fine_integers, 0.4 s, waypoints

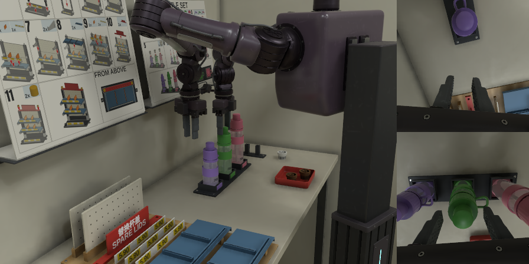R 464 21 200, 0 0 -100, 44 -90 0, 64. L 404 223 234, 0 1 -100, -100 -8 0, 28. Base. Camera -659 1030 632, 75 -59 -28, -63 -78 -3
46413,2116,19960,-30582,-7164,-79,6414,40361,22325,23443,-23088,21250,94,2839,0,0,0

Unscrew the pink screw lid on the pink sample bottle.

47704,-613,25372,-31071,-4778,-91,6414,40333,22350,23427,-23093,21252,85,2839,-8,2,-3
